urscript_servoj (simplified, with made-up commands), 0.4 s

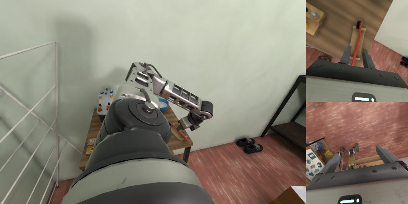R joints -27 136 23 117 -57 63 -140, 379 -271 262, 0 0 -100, 0 -100 0, 110. L joints 62 86 -91 102 -122 83 -46, 301 552 71, -16 47 -87, 95 32 0, 34. Torso joints 473. Base. Head 80 32. Camera 56 88 548, 15 83 -53, 98 -18 0
right: servoj([-0.4781, 2.3662, 0.4013, 2.0492, -1.0028, 1.1011, -2.4484])
right: rq_move(0)
left: servoj([1.0843, 1.4938, -1.5820, 1.7837, -2.1330, 1.4460, -0.7945])
left: rq_move(176)
set_torso([0.473])
set_base([0.000, 0.000, 0.0000])
set_head([1.3887, 0.5608])

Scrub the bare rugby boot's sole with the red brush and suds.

right: servoj([-0.4770, 2.3651, 0.4006, 2.0503, -1.0034, 1.1012, -2.4484])
left: servoj([1.0218, 1.4359, -1.6139, 1.7125, -2.1614, 1.3619, -0.7545])
set_base([0.000, 0.000, 0.0002])
